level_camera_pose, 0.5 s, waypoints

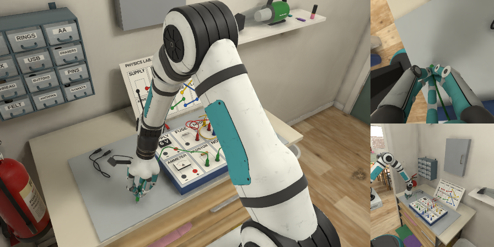R -145 751 559, -19 96 -22, 64 29 71, 3, tips 0 -10 146, 10 -4 148, 7 7 147, -5 7 146, -8 -4 147. Base. Camera 811, 1 63 77, 100 -1 0
R464688390481596478564529571003t500500500i500500500m500500500r500500500l500500500 B500500500

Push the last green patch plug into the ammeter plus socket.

R470673391482596480572527564000t500511495i482507488m488488489r508493494l509505494
